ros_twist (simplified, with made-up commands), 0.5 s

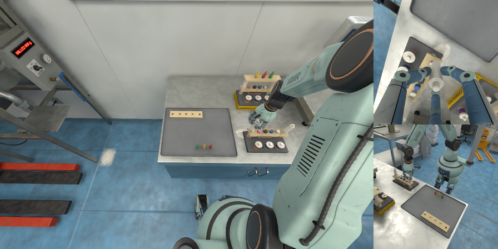R 439 -159 151, 0 0 -100, 100 2 0, 21, tips 0 -18 146, 16 10 146, -16 9 146. Base. Camera 40 212 782, 52 2 -85, 3 -100 0

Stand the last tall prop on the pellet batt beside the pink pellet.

twist: {linear: {x: -0.014, y: -0.018, z: -0.006}, angular: {x: 0.00, y: 0.00, z: 0.00}}
gripper: {position: 0.006}
thumb: {thumb_x: 0.000, thumb_y: 0.000, thumb_z: 0.000}
index: {index_x: 0.000, index_y: 0.000, index_z: 0.000}
middle: {middle_x: 0.000, middle_y: 0.000, middle_z: 0.000}
cmd_vel: {linear: {x: 0.000, y: 0.000}, angular: {z: 0.000}}
